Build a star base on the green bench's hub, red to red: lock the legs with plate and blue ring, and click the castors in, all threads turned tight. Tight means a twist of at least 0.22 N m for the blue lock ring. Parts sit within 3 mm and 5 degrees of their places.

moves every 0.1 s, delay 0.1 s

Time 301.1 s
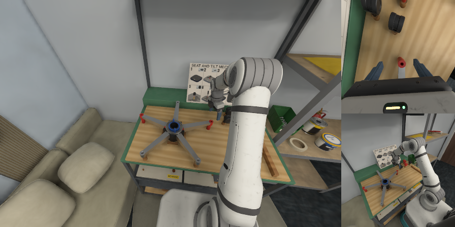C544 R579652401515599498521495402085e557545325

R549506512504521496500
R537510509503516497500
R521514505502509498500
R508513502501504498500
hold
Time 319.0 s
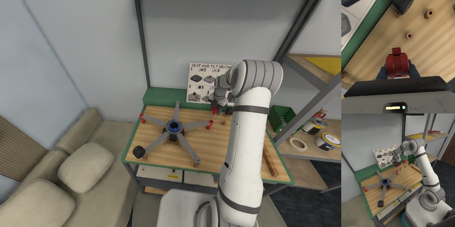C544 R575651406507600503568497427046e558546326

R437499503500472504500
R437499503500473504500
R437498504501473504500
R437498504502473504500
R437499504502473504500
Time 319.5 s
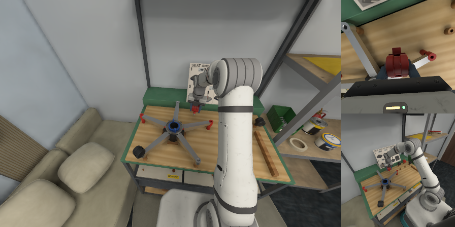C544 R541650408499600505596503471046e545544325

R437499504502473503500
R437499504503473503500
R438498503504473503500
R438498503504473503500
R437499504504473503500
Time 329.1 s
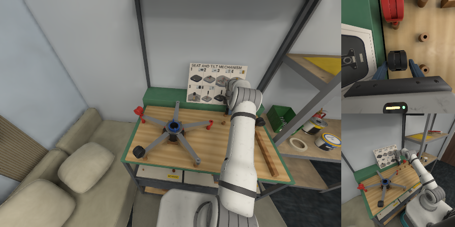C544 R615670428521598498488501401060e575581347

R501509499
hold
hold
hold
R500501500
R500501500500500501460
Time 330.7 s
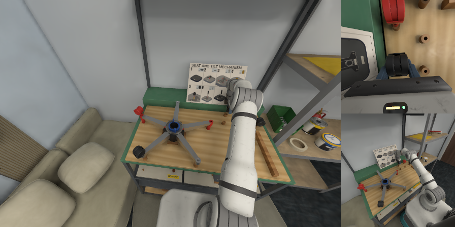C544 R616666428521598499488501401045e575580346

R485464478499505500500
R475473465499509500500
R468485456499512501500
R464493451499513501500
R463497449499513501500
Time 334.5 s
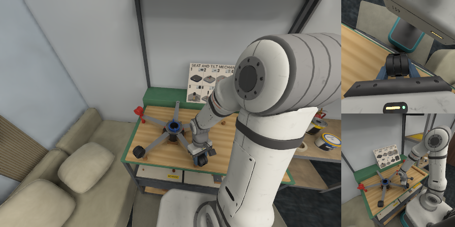C544 R541660324512597478411501453045e540524291

hold
R500511500
R500507500
R500503500
R500500500
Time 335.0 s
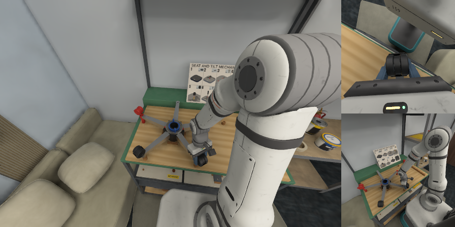C544 R541660324512597478411501454045e540524290

R500499500
hold
R500499500
hold
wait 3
R500500500501500501515
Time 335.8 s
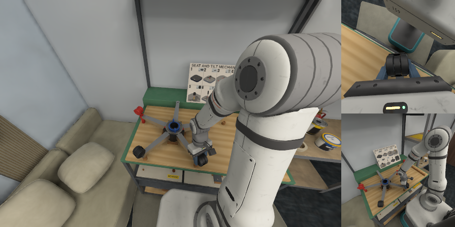C544 R541660323513597477411501453045e540524290

hold
hold
hold
R500502500500500500500
hold
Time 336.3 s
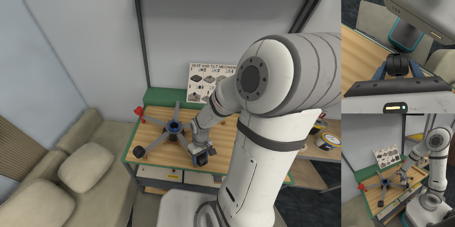C544 R541660323512597478411500453060e541524289

R500496500
R500486500
R500474499
R500463499
R502455501
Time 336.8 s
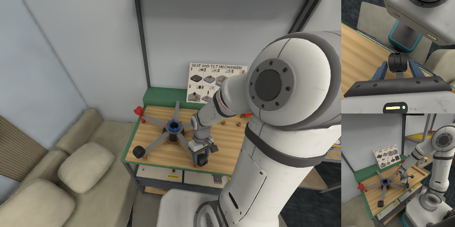C544 R541651323512597478411500453060e542522282

R505452503500499500500
R516460510500496500500
R533477521500492501500
R546493531500490501500
R551503534500489501500
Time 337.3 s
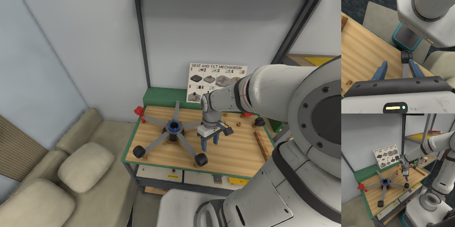C544 R551631330512597480416499446060e545520267

R551507533501488501500
R552509533501487500500
R552509534501487500500
R552509535501488500500
R552509535501488500500
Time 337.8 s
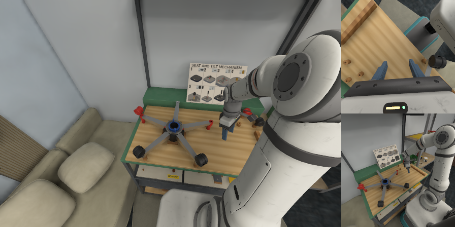C544 R578634348514598484430499429060e550522283

R552509534501487500500
R552509534501487500500
R553509534501488500500
R553509535501488500500
R552509535501487500500
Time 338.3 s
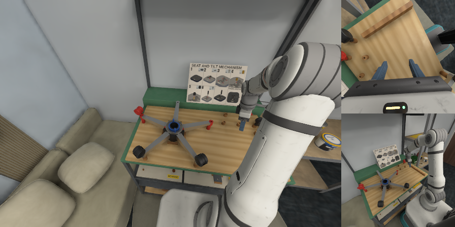C544 R606638366516598488447499415060e563530300

R552509534501487499500
R552509534501488499500
R552509534500488499500
R552510535500487499500
R552510535501487499500
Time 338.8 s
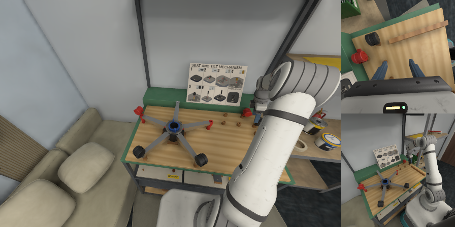C544 R634641384519598493468499405060e578543315

R552510534501488499500
R545517529500490499500
R531530521500492499500
R518535513501495499500
R507530506
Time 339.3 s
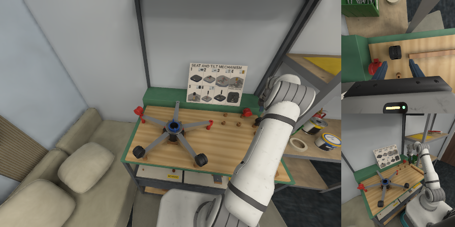C544 R656650398521598496486499401060e592563327

R502520502
hold
R500503500500500500500
hold
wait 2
R501507500
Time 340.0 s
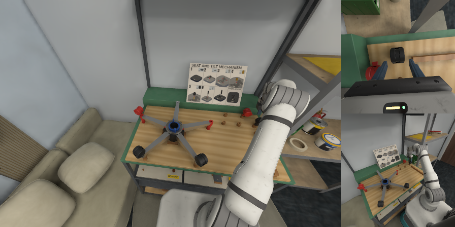C544 R657657400521598497487500401060e594568330

R502515500
R503522500
R504524499500499501500
R505525499
R505524500
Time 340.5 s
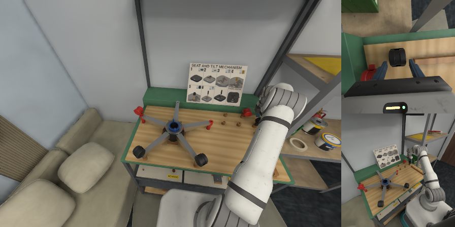C544 R658665400521598497487500401060e596572331

R504521500
R503516499
R502509499
hold
hold
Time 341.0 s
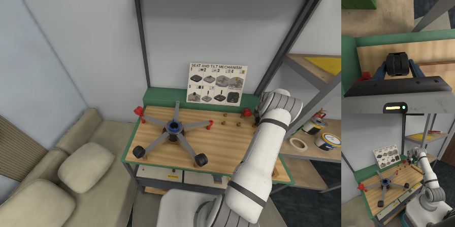C544 R660674400520598497488500401060e599578333

R500501499500500500460
R500501500500500500460
R500501500500500500460
R500501500500500500460
R500501500500500500460
R500501500500500500490
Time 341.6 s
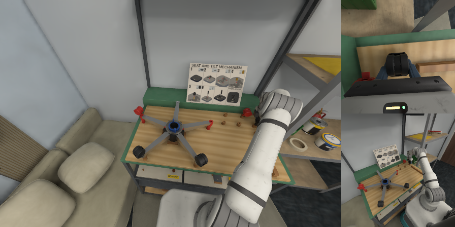C544 R660674400520598497488500401046e599578333

R500500500500500500490
R500491499500500500490
R501480499
R501466499
R497459501500499500500
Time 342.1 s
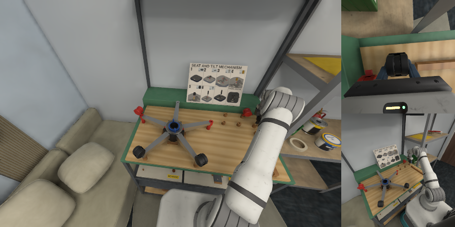C544 R660668399520598497488500401046e598576332

R480461507500494501500
R461470514500488501500
R448482519500484502500
R442492521500482502500
R440497522500481502500
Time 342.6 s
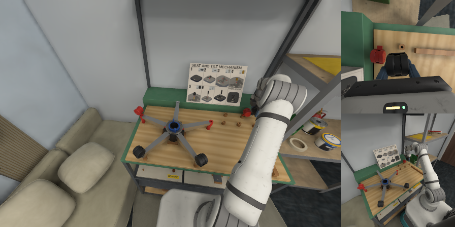C544 R643652406519598501507500400046e589564330

R439498522500481502500
R439498522501481502500
R439498522501481502500
R438497522501481501500
R439498522501481501500
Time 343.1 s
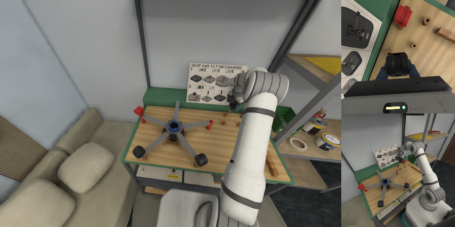C544 R610650418514599508541502409046e573557332

R439499522501480501500
R439498522501480501500
R439497522502481500500
R439498522502481500500
R439498522502481500500
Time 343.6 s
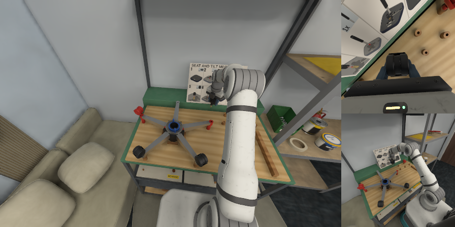C544 R576649430510598515571503430046e559556336

R439498523502481499500
R439498522503481499500
R439498522503481499500
R440498522503481499500
R440498522503481498500
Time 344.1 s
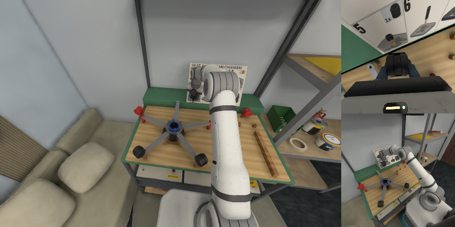C544 R543648442505597522592504460046e544561340

R444499520503483498500
R451502518502485498500
R467508513502490499500
R482513507501494500500
R493512502
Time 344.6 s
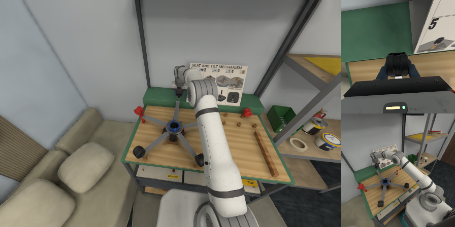C544 R518649451502596527599502485046e532570345

R499509500
R501506499
hold
hold
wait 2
R500504500
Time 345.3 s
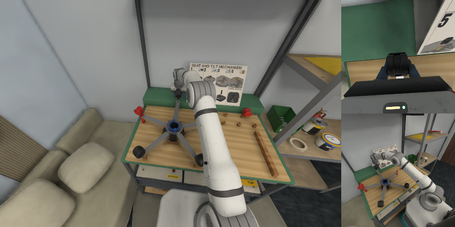C544 R517652451502596527599502486046e531573347

R499508499
R499511499
R500511500
R500512500
R500515500
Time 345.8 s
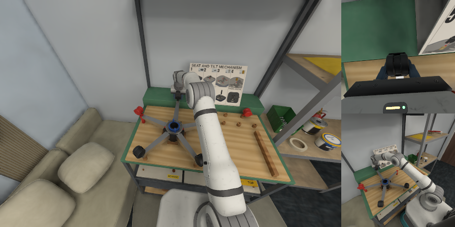C544 R517657451502596526599502486046e531574347

R500516500
R500517500
R500521500
R500525500
R500526500
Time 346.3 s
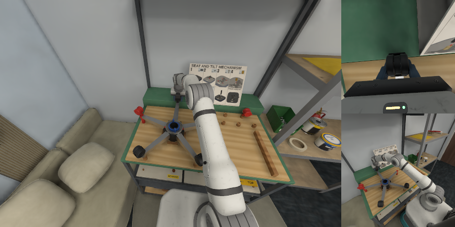C544 R517660452501596527599502486046e530576350

R500525500
R500518499
R500511499
R500504500
R500499500
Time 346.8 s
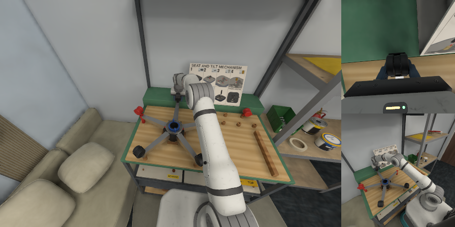C544 R517660451502596527599502486046e530576349

R499497500
hold
R499497499
hold
hold
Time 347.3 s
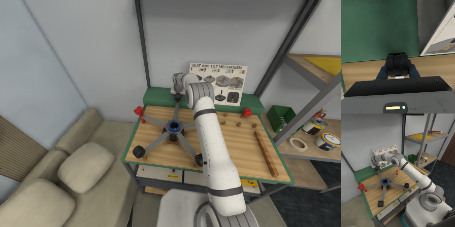C544 R517660451502596528599502487046e530575348

hold
hold
R500499499498500501515
hold
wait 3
R500502500
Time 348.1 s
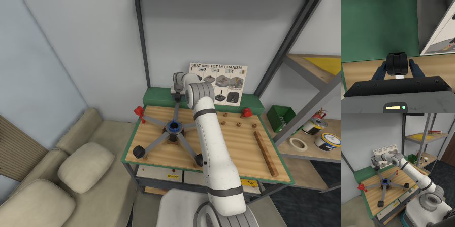C544 R517659451501596527599502487061e530575348

R500495500
R500485499
R500471499
R501458499
R510455497500503500500
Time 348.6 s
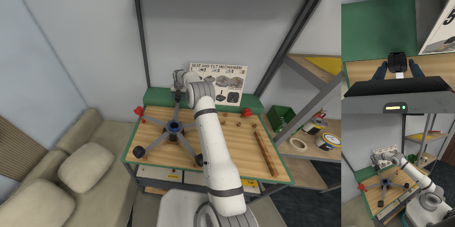C544 R517652451501596526599502487061e531573347

R526461494499509500500
R543475491497515501500
R556492488497520501500
R562503487497522501500
R564506486497522501500
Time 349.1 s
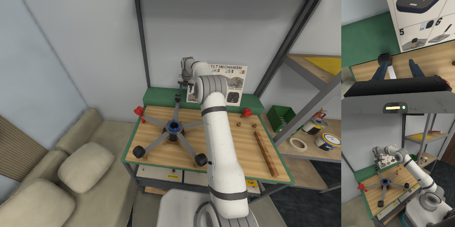C544 R534636447505597523594503467061e538564342

R564506486498523500500
R564507486498523500500
R563507486498522499500
R564507486499522499500
R563506486499523499500
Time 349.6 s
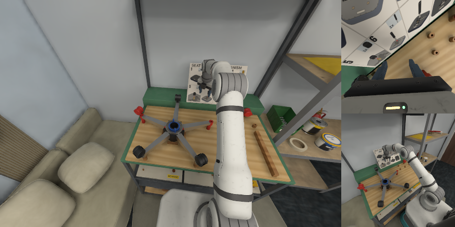C544 R568638440512598515572501431061e553562341

R564505486499523498500
R564506487500523497500
R563506486500523497500
R563506486500522497500
R564506486501522497500
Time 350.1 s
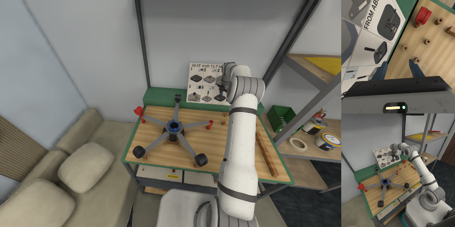C544 R603641433520598507536499407061e567566341

R564507486501522497500
R564506486502522496500
R556513489502520496500
R541526491501515497500
R525532495501509498500
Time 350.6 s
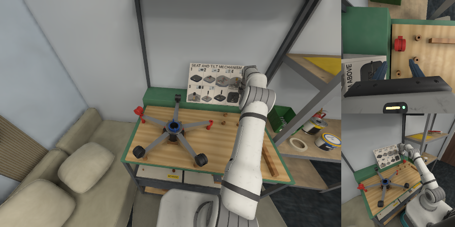C544 R637645426526596500496501400061e583578342

R511529498
R502519499
R499509500500500499500
hold
hold
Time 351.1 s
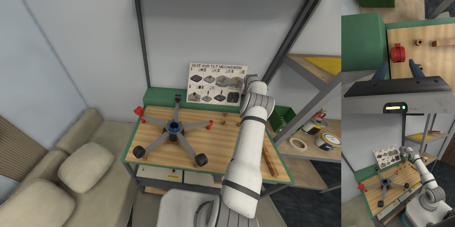C544 R643657425528596498488502401061e587585344

hold
R500501499
hold
hold
hold
R502508499
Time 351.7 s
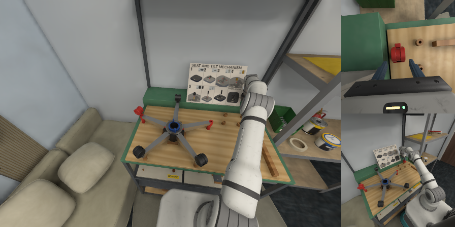C544 R643657424529596498488502401061e586584344

R504515499
R506521498499500500500
R507523498
R508525498
R508524499
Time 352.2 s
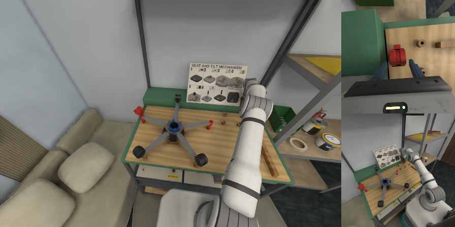C544 R646665424529596497488501401061e588589344

R506521499
R504516500
R502509500
hold
hold
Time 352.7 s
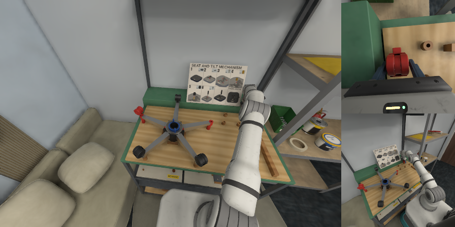C544 R649674424529596497488501401061e590596345

R500501499500500500460
R500501500500500500460
R500501500500500500460
hold
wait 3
R500501500500500500460
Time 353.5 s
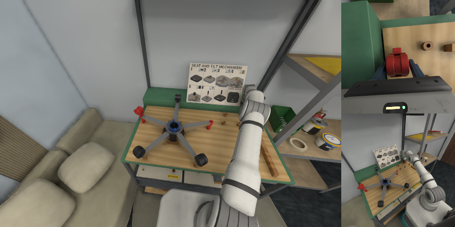C544 R649674424529596497488501401057e590596345

R500501500500500500460
R500501500500500500490
R500499500500500500490
R500491500500500500490
R501480499
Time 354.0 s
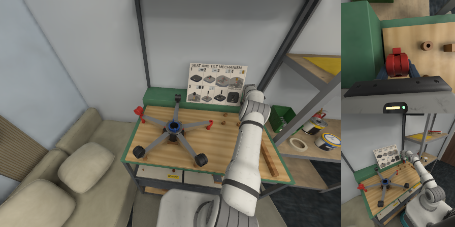C544 R649674424529596497488500401046e590596345

R501467499
R498459498
R482460493500498500500
R464467486500496499500
R450478481500494499500
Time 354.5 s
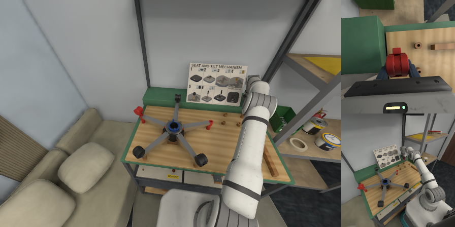C544 R644655422529596498490501400046e587584342

R444489479500493499500
R442495478500493499500
R440496478500493499500
R440496477499493499500
R441496478499493500500
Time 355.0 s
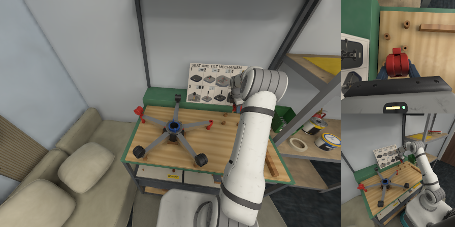C544 R613650410532595503503502400046e570555331

R441496478499493499500
R442496478499493499500
R446498480499494499500
R453501483500495499500
R468507488500496500500
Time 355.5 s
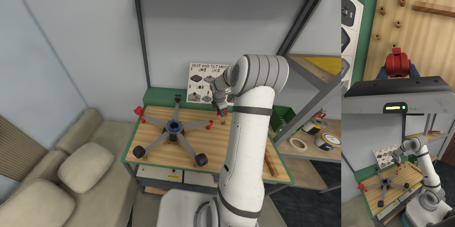C544 R583647399534594506516501401046e554541321

R483512493
R494513498
R499511500
R500506500
hold
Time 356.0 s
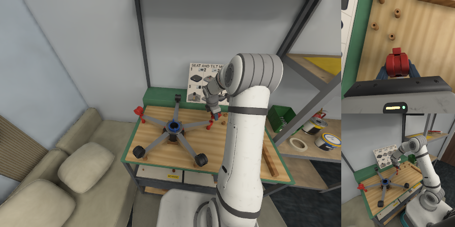C544 R576652396533594507518501402046e550540320

R500501500
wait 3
R500504499
R501507499
R501509499
R500510499
